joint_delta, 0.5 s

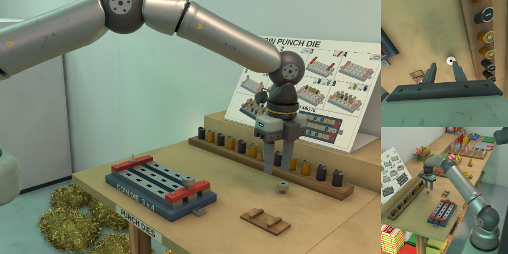R joints 33 62 -14 54 13 65 62, 580 -432 70, 0 0 -100, 96 -28 0, 40. Torso joints 474. Base. Camera -116 -861 405, 67 69 -29, 72 -69 1

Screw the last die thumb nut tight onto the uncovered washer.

R511549516414486531435500 B500500500
